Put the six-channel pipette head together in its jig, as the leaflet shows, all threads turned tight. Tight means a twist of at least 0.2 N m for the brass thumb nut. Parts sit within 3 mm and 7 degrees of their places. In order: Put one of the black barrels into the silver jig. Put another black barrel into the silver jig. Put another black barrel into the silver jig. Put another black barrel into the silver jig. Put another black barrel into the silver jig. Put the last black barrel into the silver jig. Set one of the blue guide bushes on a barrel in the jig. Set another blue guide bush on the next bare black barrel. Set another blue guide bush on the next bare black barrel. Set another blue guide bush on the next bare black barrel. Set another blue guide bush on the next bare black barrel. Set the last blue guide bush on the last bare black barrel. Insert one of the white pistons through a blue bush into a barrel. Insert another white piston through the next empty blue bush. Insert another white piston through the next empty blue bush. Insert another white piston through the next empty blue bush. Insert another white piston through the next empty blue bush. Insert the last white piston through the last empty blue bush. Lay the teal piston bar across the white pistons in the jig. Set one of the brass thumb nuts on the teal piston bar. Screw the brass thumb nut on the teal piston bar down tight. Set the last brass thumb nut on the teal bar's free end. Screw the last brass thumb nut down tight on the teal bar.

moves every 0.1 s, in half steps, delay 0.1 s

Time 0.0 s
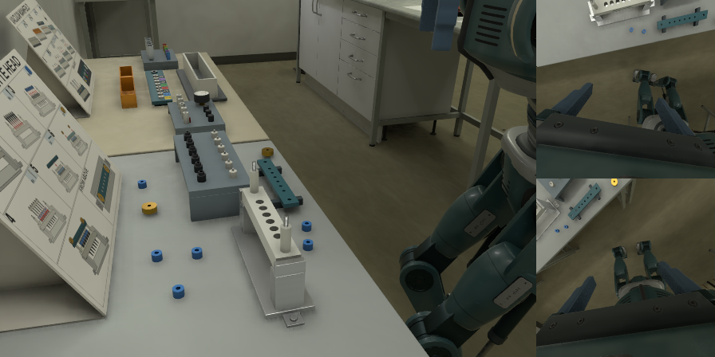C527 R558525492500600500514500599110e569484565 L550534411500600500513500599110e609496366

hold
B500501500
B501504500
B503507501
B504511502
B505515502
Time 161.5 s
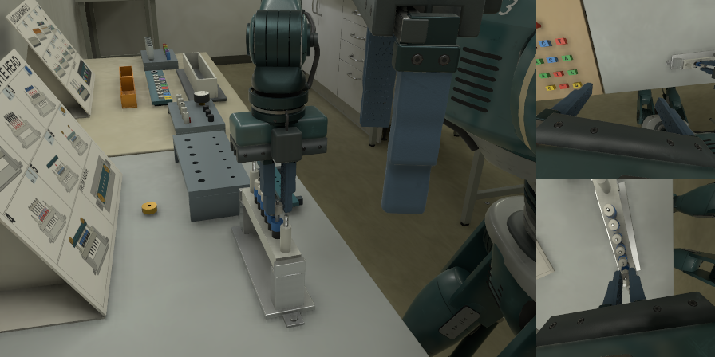C527 R502587391500600500596500528012e510505461 L517534320500600500506500600110e579496280

R500512500
R499508498
R500506500
hold
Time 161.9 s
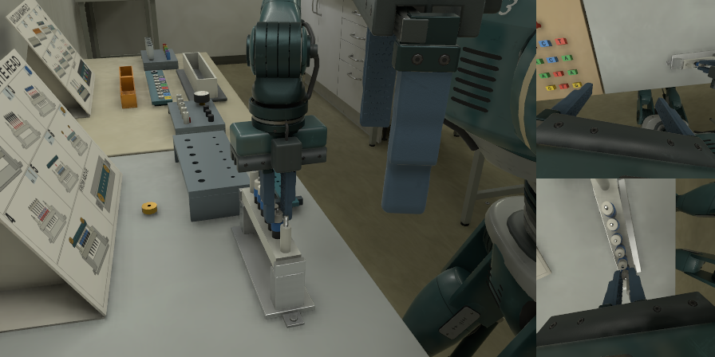C527 R502590391500600500596500528012e509507461 L517534320500600500506500600110e579496280

hold
R500500500500500500530
hold
hold
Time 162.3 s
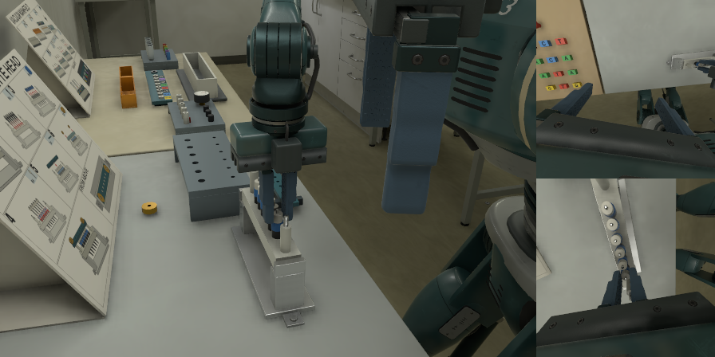C527 R502590391500600500596500528019e509507461 L517534320500600500506500600110e579496280

hold
hold
hold
R498492501
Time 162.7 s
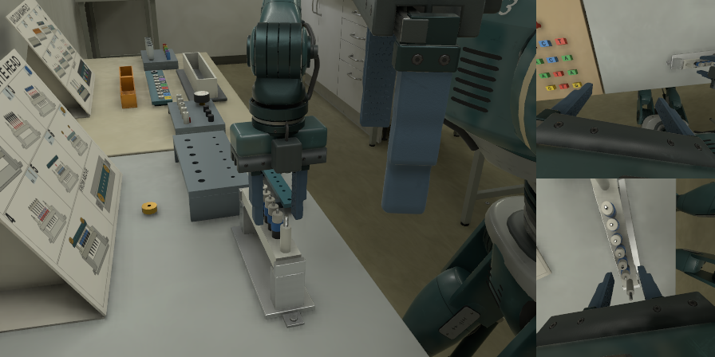C527 R502590391500600500596500528042e509507461 L517534320500600500506500600110e579496280

R499478503
R501462516
R500452540
R500456567e520468568
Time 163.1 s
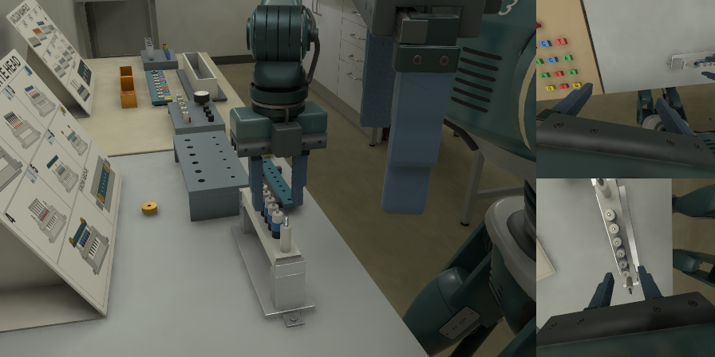C527 R502584393500600500596500528042e510505463 L517534320500600500506500600110e579496280

R498468587e524474582
R500482597
R499492603
R498500605
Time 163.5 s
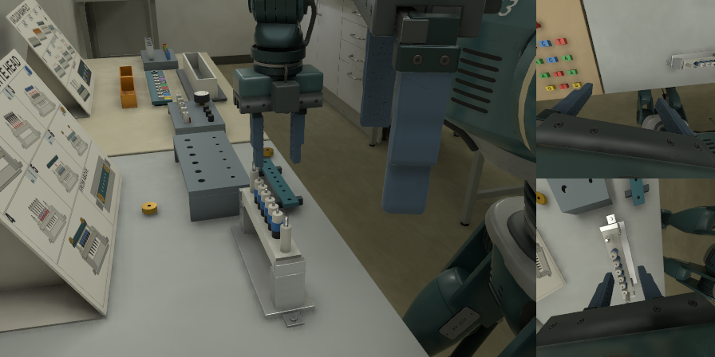C527 R502578412500600499596500528042e515500480 L517534320500600500506500600110e579496280

R500504607
R500508604e547506589
R498512605
R499520603
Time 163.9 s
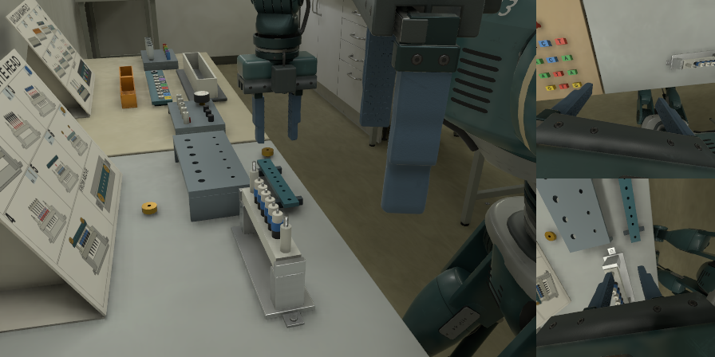C527 R502579435500600499596500528042e524501501 L517534320500600500506500600110e579496280

R500532597
R500546585
R498560575
R498572560
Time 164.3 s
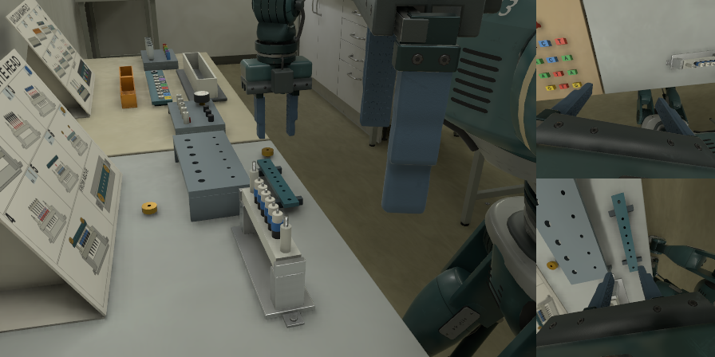C527 R501587455500600499596500528042e534508517 L517534320500600500506500600110e579496280

R499580543e508550523
R500578526e499546513
R500566512e491534501
R499548506e489526498
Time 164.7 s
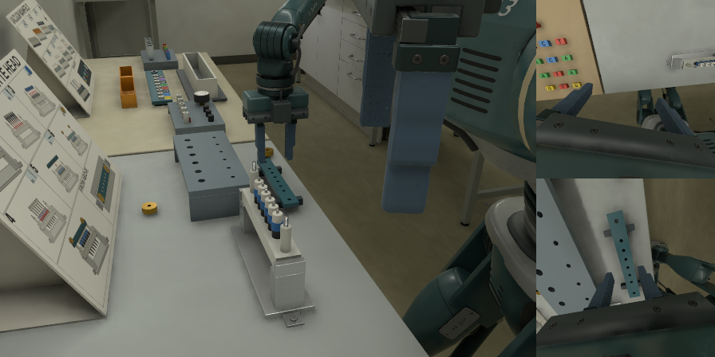C527 R501604463500600500596500528042e537518523 L517534320499600500506500600110e579496280

R499528503e492520498
R500512500e498514501
Re500508500
hold
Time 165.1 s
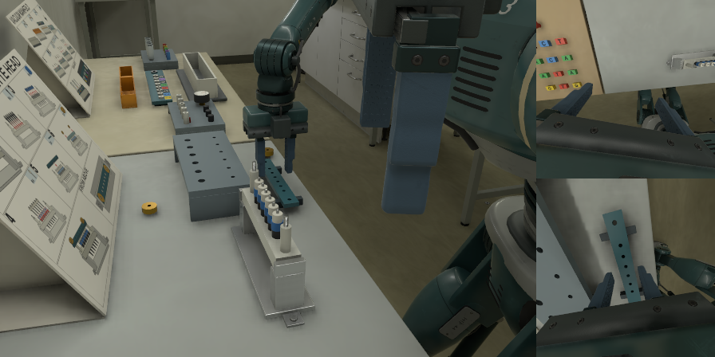C527 R501609463500600500596500528042e535523523 L517535320500600500506500600110e579496280

hold
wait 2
R502508499
R504516500
R504522500
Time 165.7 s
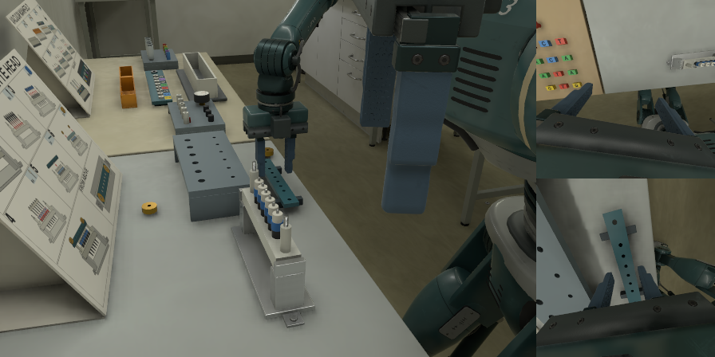C527 R501609463500600500596500528042e535523523 L517534320500600500506500600110e579496280

R502524499
R500520500
R500512500
hold
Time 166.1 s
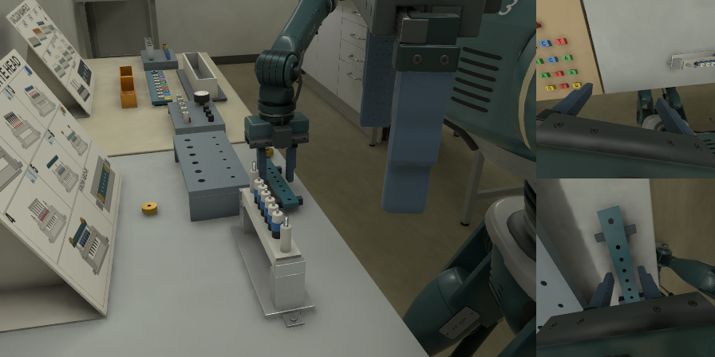C527 R502614463500600500596500528042e534525522 L517534320500600500506500600110e579496280

R500502500
hold
hold
R500500500501500502460
R500500500501500502460
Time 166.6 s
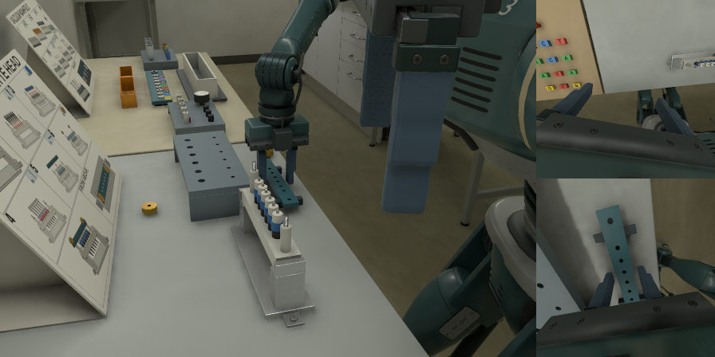C527 R502615463500600499596500528042e534526522 L517534320500600500506500600110e579496280

R500498500500500500462
hold
R500496500
R500486500
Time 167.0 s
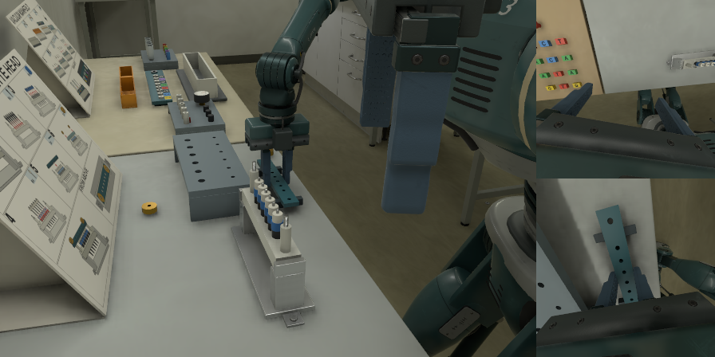C527 R502615463500600500596500528027e534526522 L517534320500600500506500600110e579496280

R501468497
R501444487
R501426476
R499424458
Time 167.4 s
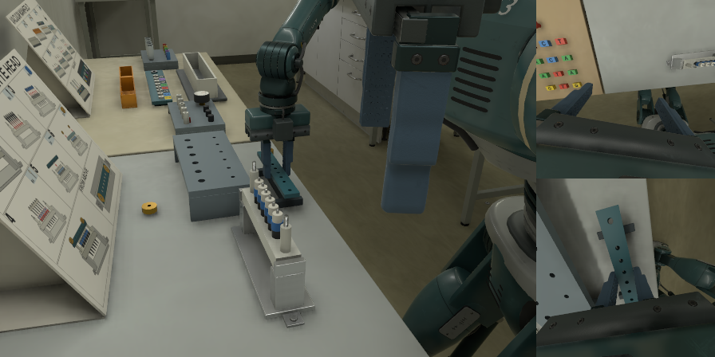C527 R502608462499600500596501528027e535523523 L517534320500600500506500600110e579496280

R500428441e472456463
R501438428
R502444418
R500454410
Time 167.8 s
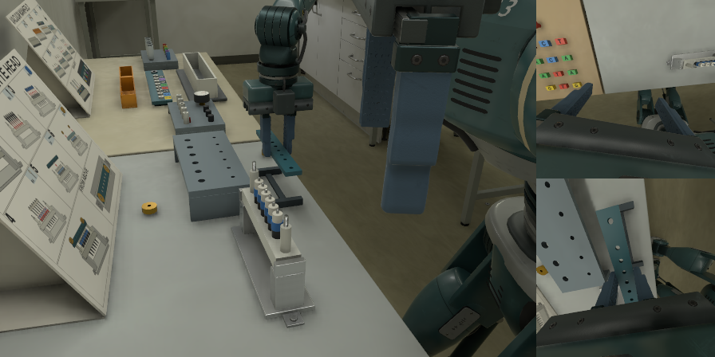C527 R502593450499600500596500528027e530514516 L517534320500600500506500600110e579496280

R499460406
R501464402e454472420
R501466402e460472414
R501470402e464478414
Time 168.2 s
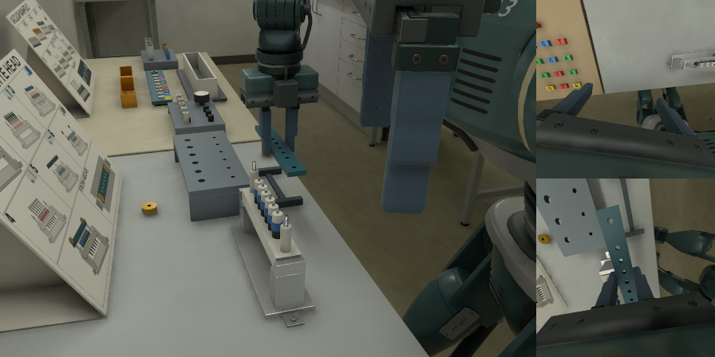C527 R503583430500600500596500528027e520508501 L517534320500600500506500600110e579496280

R501474405e470484415
R501480412e476490421
R500488426e483496433
R500506455e488504455
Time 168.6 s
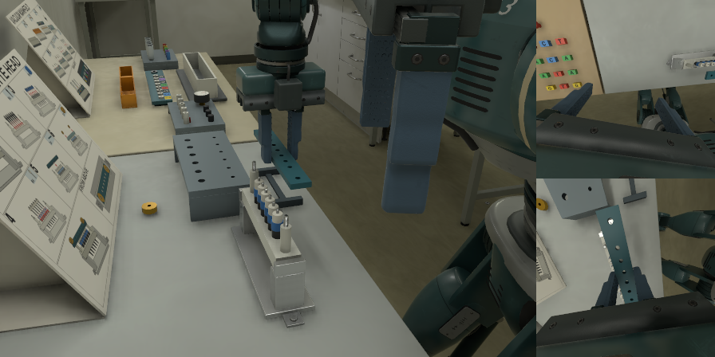C527 R503578410500600501596500528027e513504482 L517534320500600500506500600110e579496280

R500520481
R500520496
R499512498500498500500
R500506500
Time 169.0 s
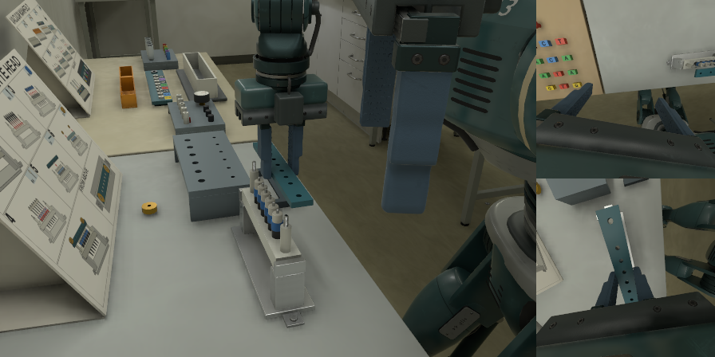C527 R503580404500600500596500528027e511506476 L517534320500600500506500600110e579496280

hold
hold
hold
hold
R485504495
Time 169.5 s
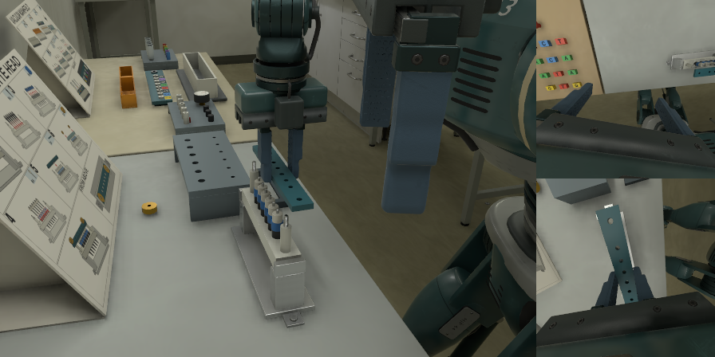C527 R503581404500600500596500529027e511506476 L517534320500600500506500600110e579496280

R473510491
R480514494
R493512500
R500508500
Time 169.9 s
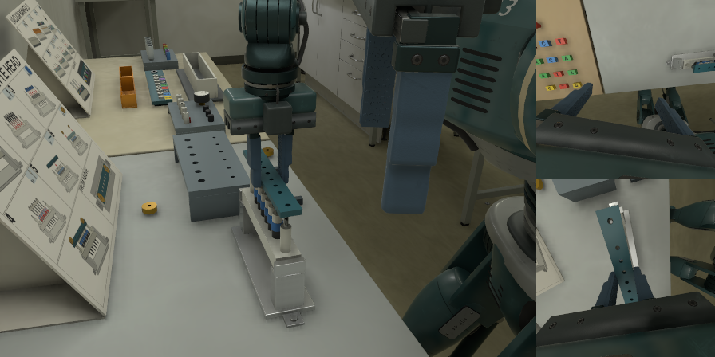C527 R499583402500600500596500529027e510508474 L517534320500600500506500600110e579496280

R500508500
R500508500
R500506500
R500504500
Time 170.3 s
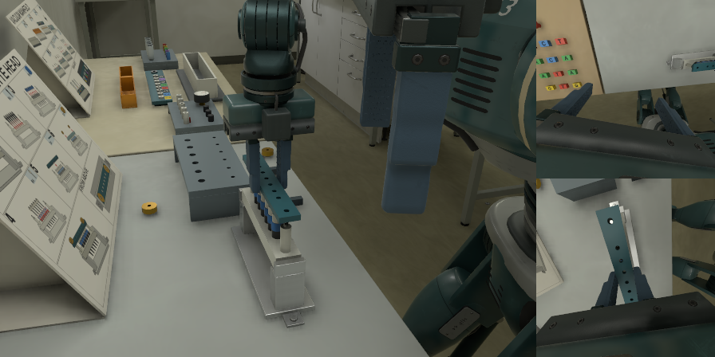C527 R499585403500600500596500529027e510509474 L517534320500600500506500600110e579496280

hold
hold
hold
R500506500
R500514500
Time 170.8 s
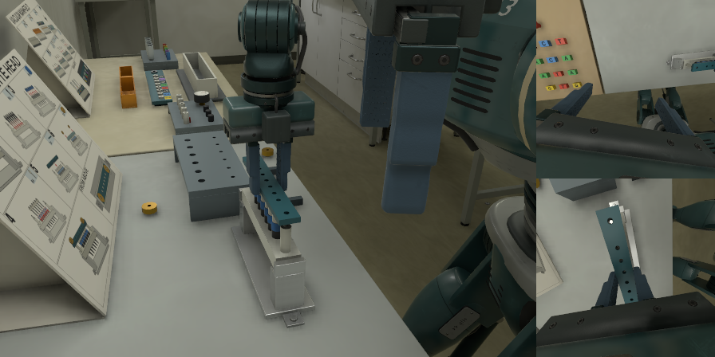C527 R499586403500600500596500529027e509509474 L517534320500600500506500600110e579496280

R500514500
R500510500
hold
R500502500
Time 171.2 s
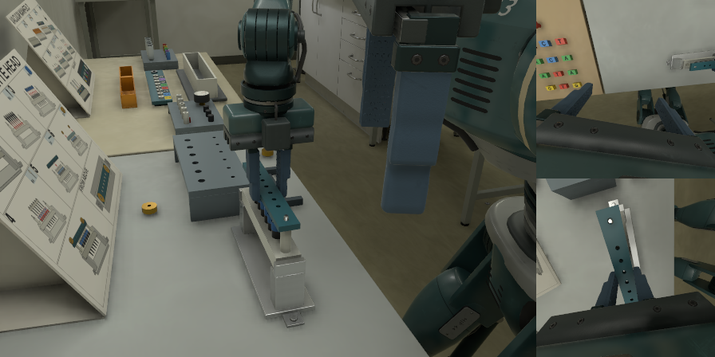C527 R499588402500600500596500529027e509511474 L517534320500600500506500600110e579496280

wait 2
R500502500500502500512
hold
R500502500500500500500
R500500500
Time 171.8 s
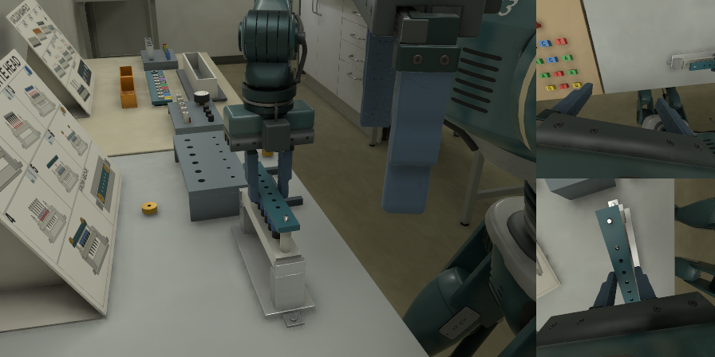C527 R499588402500600500596500528036e509511474 L517534320500600500506500600110e579496280

R500490500
R498474501
R484460512500494500500
R461452528500482500500
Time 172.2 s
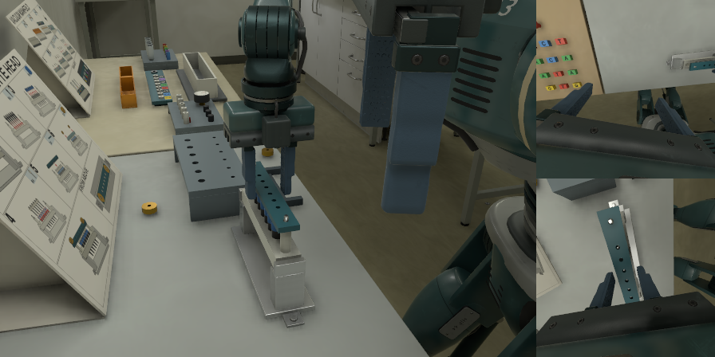C527 R499586403500600500596500529039e509510474 L517534320500600500506500600110e579496280

R438460544500474500500
R421476555500468500500
R414492562500464500500e504514533
R411502564500462500500
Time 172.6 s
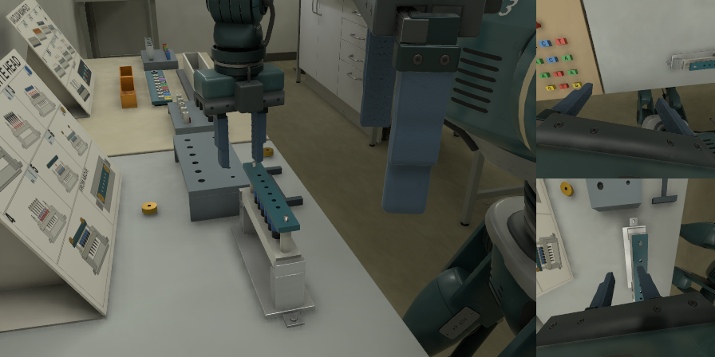C527 R487578411499600500589501545039e511509481 L517534320500600500506500600110e579496280

R411508564500462500500
R411514564500462500500
R412524563500462500500
R414534559501464502500
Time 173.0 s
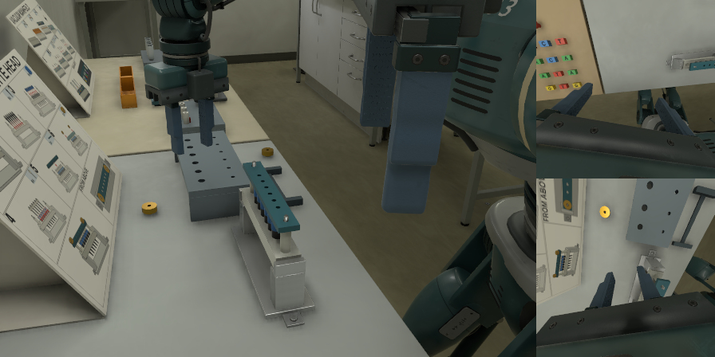C527 R467579425500600500574500568039e511515486 L517534320499600500506500600110e579496280

R425548553501468502500
R434562545501472502500
R447574536500476500500
R461584525501482502500
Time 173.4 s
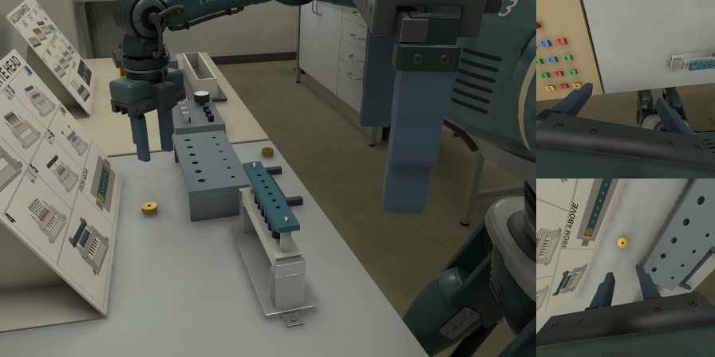C527 R451589436500600500556500583039e508524484 L517534320499600500506500600110e579496280

R476584515501488502500
R488574508
R495552503
R498530501
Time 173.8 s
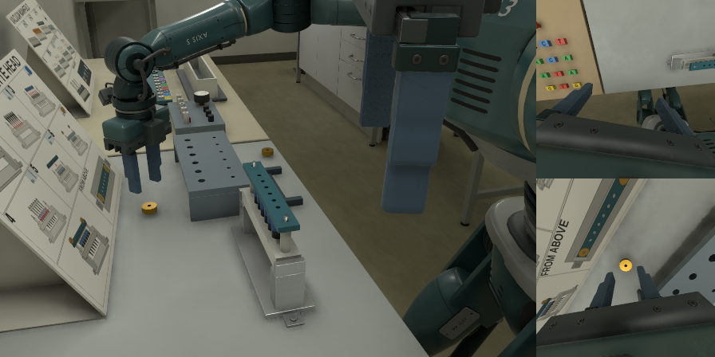C527 R445606440500600500548500588039e507535480 L517534320500600500506500600110e579496280

R499512498
hold
R500500500
hold
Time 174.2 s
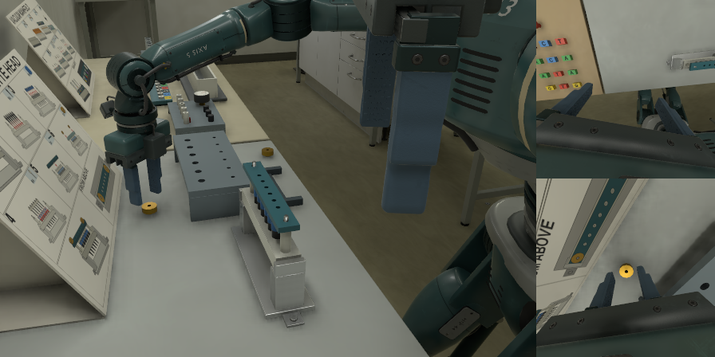C527 R445611441500600500548500588039e506537479 L517534320500600500506500600110e579496280

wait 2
R502508499
R506518498
R504528500
R501530502
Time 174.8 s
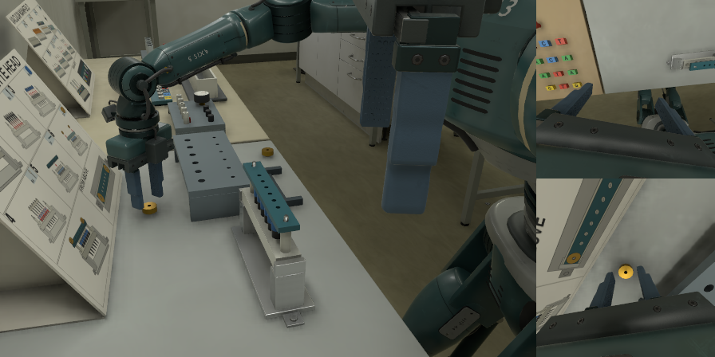C527 R445613440500600500548500588039e506538480 L517534320500600500506500600110e579496280

R500524500
R502514499
hold
hold
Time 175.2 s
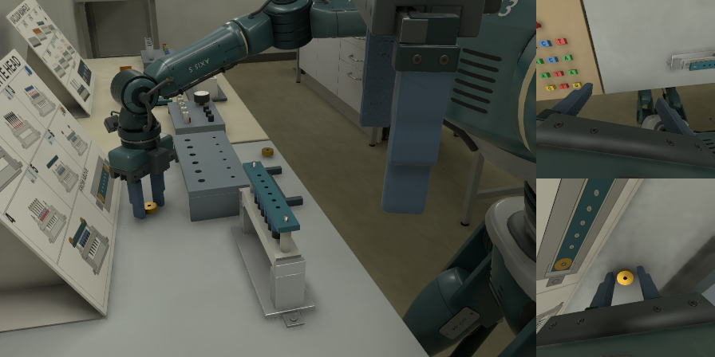C527 R446617440500600500548500588039e507541479 L517534320500600500506500600110e579496280

hold
R500500500500500500460
hold
hold
hold
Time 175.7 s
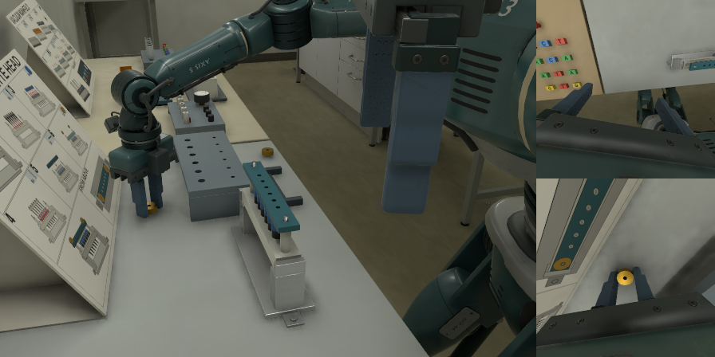C527 R446617440500600500548500588025e507541479 L517534320500600500506500600110e579496280

hold
hold
R500490500
R502474499500498500500e502476506
R511452495500494500500
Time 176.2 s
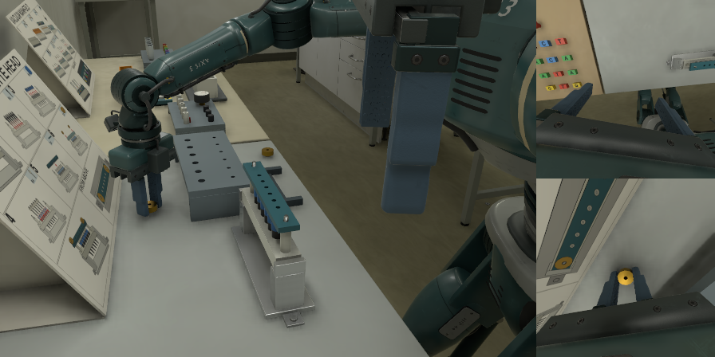C527 R446616440500600500547500588024e507540479 L517534320500600500506500600110e579496280

R526432488500486500500
R545422481500478500500
R558422475499472498500
R570428472499466498500
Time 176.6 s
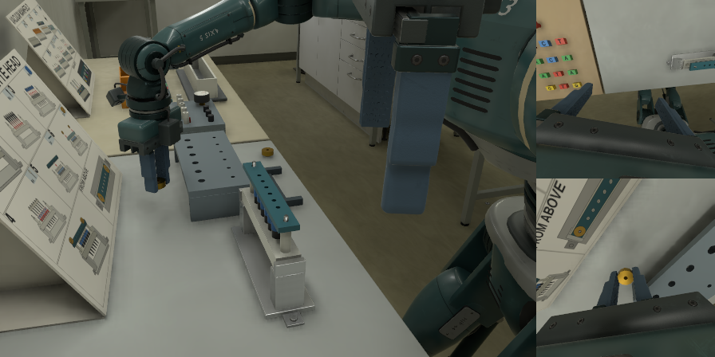C527 R453602437499600500536500593024e508531485 L517534320500600500506500600110e579496280

R575434469499464498500
R577440468502462499500
R578442467502462499500
R578444467499462498500
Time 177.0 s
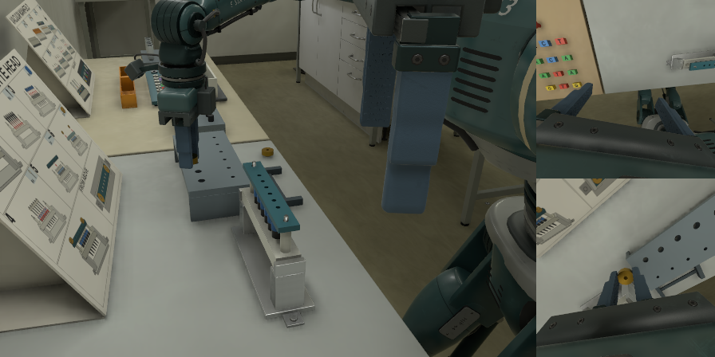C527 R469588431499600500510500600024e511521491 L517534320500600500506500600110e579496280

R578446467499460498500e513464509
R575450469499462498500e511464502
R572458471500466500500
R554478477500474500500
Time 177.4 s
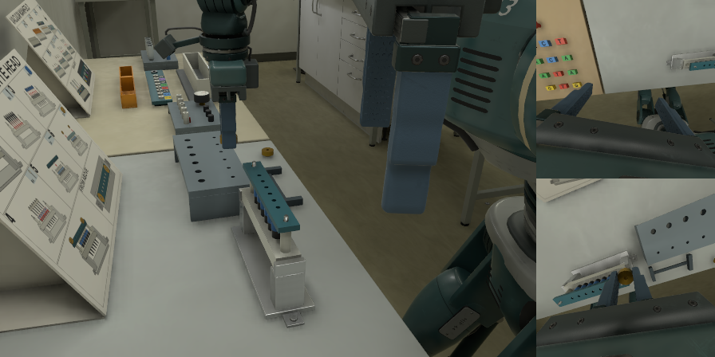C527 R485576424500600500482500598024e514514493 L517534320500600500506500600110e579496280

R532504487501484497500
R513518494501494497500
R503518498
R500510500
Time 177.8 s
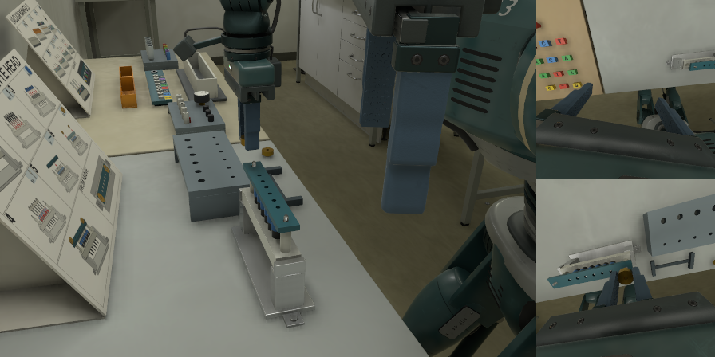C527 R492577422500600500471500596024e514513493 L517534320500600500506500600110e579496280

hold
hold
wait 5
R506512501
R511522502
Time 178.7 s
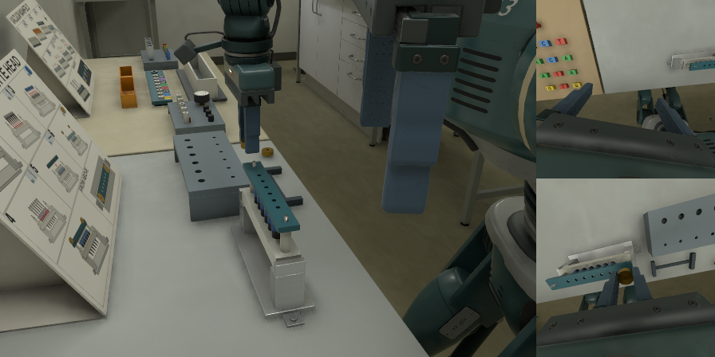C527 R492578422500600500472500596024e514513493 L517534320500600500506500600110e579496280

R508522502
R503516501
R500512500
R500508500
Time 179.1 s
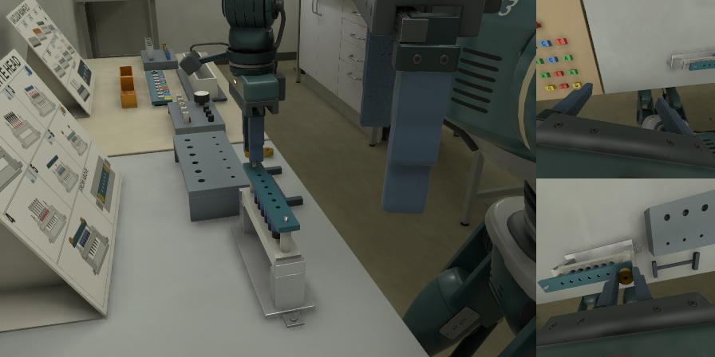C527 R493582422500600500472500596024e514515493 L517534320500600500506500600110e579496280

R500508500
R500508500
hold
R500502500
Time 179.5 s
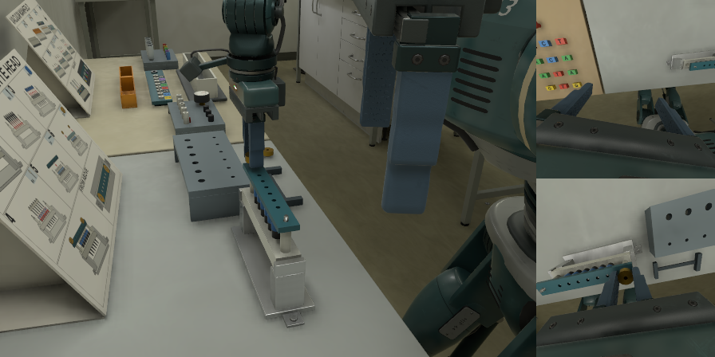C527 R493584422500600500472500596024e513516493 L517534320500600500506500600110e579496280

hold
hold
R500500500500544500500
R500500500500588500500e502486496
R500500500500606500500
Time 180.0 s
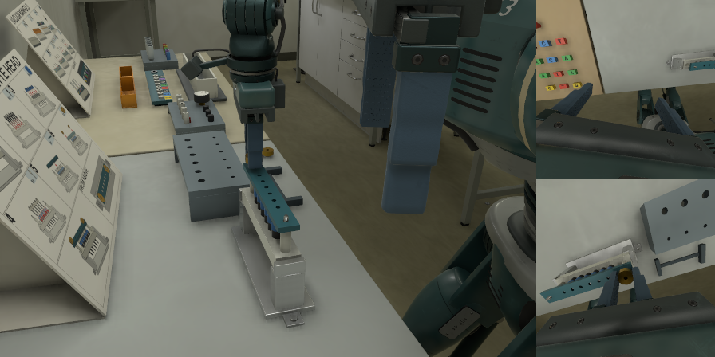C527 R493584422500600500493500600024e513516493 L517534320500600500506500600110e579496280

R500500500500606500500
R500500500500606500500
R500500500500606500500e503480493
R500500500500606500500
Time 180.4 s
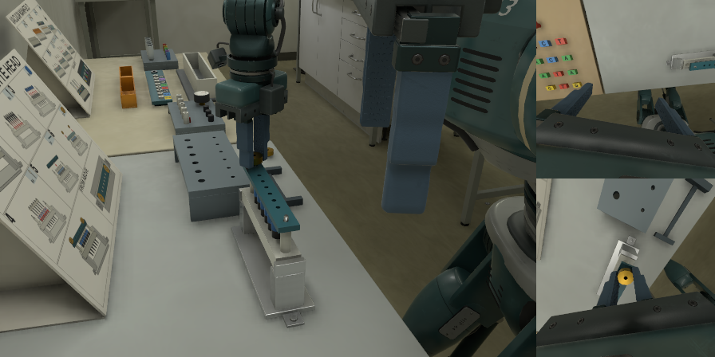C527 R493584422500600500566500575024e514513493 L517534320500600500506500600110e579496280

R500500500500608500500
R499500498502606499500
R499500498502608499500e504480491
R499500498500608500500
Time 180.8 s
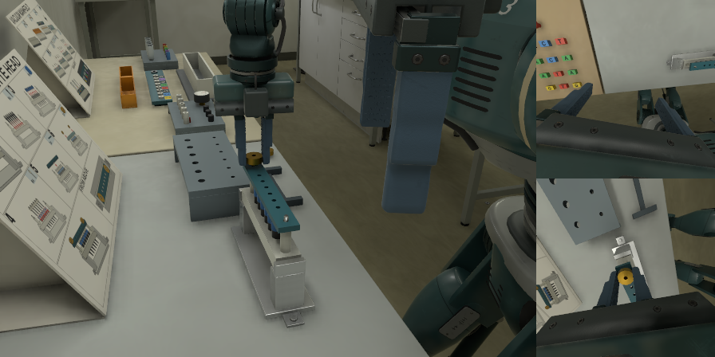C527 R493584422500600500600500506024e514510492 L517534320500600500506500600110e579496280

R499500498500606500500
R499500498500608500500
R499500498500606500500e505478490
R499500498500608500500
